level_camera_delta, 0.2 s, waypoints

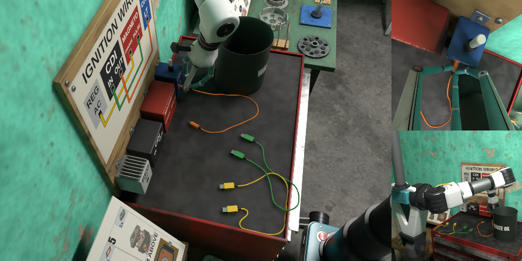R -37 791 695, -30 95 11, 39 2 92, 9, tips 0 -16 195, -4 4 198, -11 2 200. Camera 857, -1 83 55, 100 1 0

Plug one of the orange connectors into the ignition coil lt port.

R500500504501502502572t500540481i454466457m561469457
